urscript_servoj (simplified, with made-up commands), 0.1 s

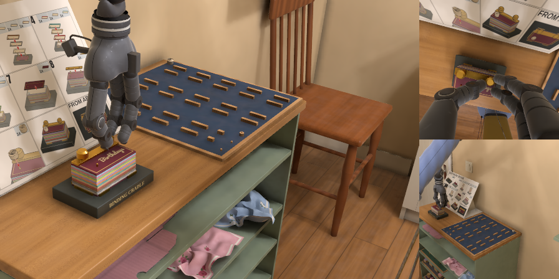R joints 128 1 -130 105 -44 27 -77, 688 117 894, 0 0 -100, -3 -100 0, 11, tips 0 -17 176, 15 18 178, -15 14 178. Torso joints 562. Camera 264 880 1346, 27 -84 -46, -94 -34 7
servoj([2.2349, 0.0223, -2.2603, 1.8340, -0.7700, 0.4787, -1.3398])
rq_move(236)
set_thumb([0.000, -0.017, 0.176])
set_index([0.015, 0.018, 0.178])
set_middle([-0.015, 0.014, 0.178])
set_torso([0.562])

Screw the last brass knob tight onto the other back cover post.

servoj([2.1926, 0.0481, -2.2046, 1.8218, -0.8473, 0.4594, -0.9971])
rq_move(238)
set_index([0.015, 0.016, 0.177])
